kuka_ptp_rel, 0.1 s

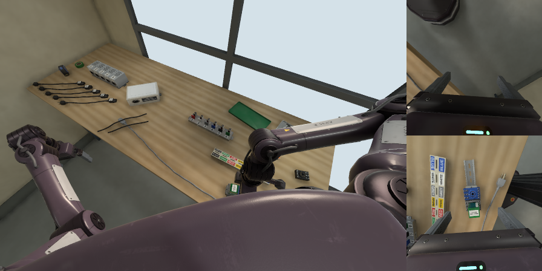R joints 69 63 -109 138 -70 -33 -81, 229 -205 918, 0 0 -100, -88 47 0, 110. L joints 20 11 27 79 2 -102 -30, 504 464 916, 0 0 -100, 0 100 0, 110. Torso joints 840. Base. Camera 122 -16 1537, 52 -13 -85, -24 -97 0

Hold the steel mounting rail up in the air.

R: PTP_REL {A1 -1.83, A2 0.16, A3 -0.81, A4 -2.07, A5 3.06, A6 -1.34, A7 -3.33}
R: GRIP(82.8)
